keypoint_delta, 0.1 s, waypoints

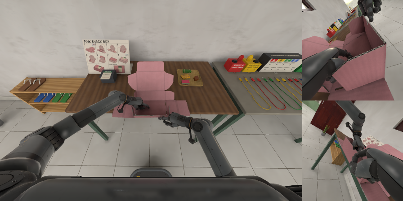R 109 611 301, -34 92 22, -76 -40 51, 0, tips 35 77 95, 30 110 121, 6 40 65, -13 38 60. L -80 646 436, 17 98 5, -94 18 -29, 0, tips 35 -77 95, 30 -110 121, 6 -40 65, -13 -38 59. Base. Head 0 52. Camera 1426, 0 78 63, 100 0 0

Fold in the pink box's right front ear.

R543505493500500500500500500t500500500i500500500m500500501r500499499 L506516501484502495484505495t500500500i498514504m500500500r500500500 B500500500
